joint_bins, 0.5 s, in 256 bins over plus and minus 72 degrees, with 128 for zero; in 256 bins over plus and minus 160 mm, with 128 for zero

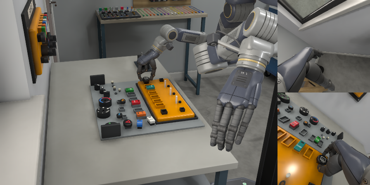R joints 86 44 -85 108 41 -68 14, 466 -307 55, 2 7 -100, 100 2 2, 20, tips 15 22 124, 15 69 125, 7 45 62, -10 43 56, -22 42 51. L joints -1 82 58 91 -58 -93 -35, 473 505 282, 0 0 -100, -73 -68 0, 96, tips 15 12 123, 21 -106 124, 4 -106 125, -13 -107 122, -28 -104 102. Torso joints 609. Base. Camera 785 1051 673, -18 -88 -45, -98 21 -1

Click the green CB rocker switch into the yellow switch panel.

103 140 142 125 127 117 147 101 128 121 128 128 138 128 127 127 137 128 126 133 128 126 133 128 128 128 128 128 128 128 255 128 128 128 128 128 128 128 128 128 128 128 128 128 128 128 127 128 128 128
